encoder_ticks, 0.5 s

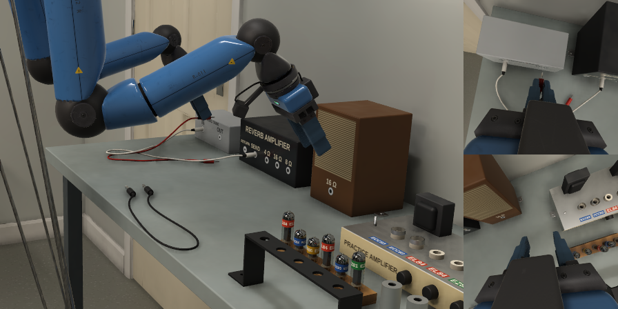R joints 20 -3 122 6 -87 -10, 494 -341 1048, 54 -8 -84, -15 -99 0, 50. L joints 11 8 96 6 -74 -11, 585 294 964, 50 0 -87, 0 -100 0, 9. Torso joints 811. Base. Camera -308 -1471 1392, 47 84 -26, 88 -48 4
2276,2015,3440,2118,1059,1938,50,2175,2135,3135,2111,1208,1923,9,811,0,0,2048

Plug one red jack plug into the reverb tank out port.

2275,2015,3440,2118,1059,1938,50,2174,2135,3043,2114,1300,1913,0,811,0,0,2048
